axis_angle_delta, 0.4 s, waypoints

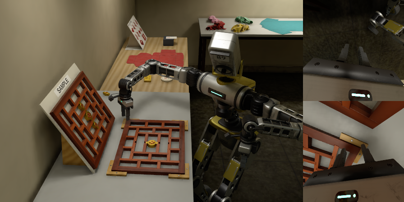R 418 -422 58, 4 -1 -100, -15 -99 0, 46. L 289 321 97, 0 0 -100, -92 -40 0, 29. Base. Camera 1312 917 1028, -56 -68 -48, -77 64 -2

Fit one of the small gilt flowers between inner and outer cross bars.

right position: -4.2 -13.7 0.0; rotation: -0.14 -0.37 -0.92 23.7
base: 0.0 0.0 0.0
